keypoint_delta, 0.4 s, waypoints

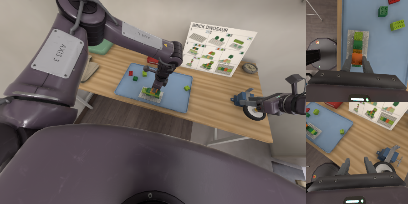R 447 426 231, -20 82 54, 94 0 35, 44. L 12 537 379, -23 97 8, 33 0 94, 31. Camera 635, 0 89 47, 100 0 0

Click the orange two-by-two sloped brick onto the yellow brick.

R499500500 L492504502490500471510500529
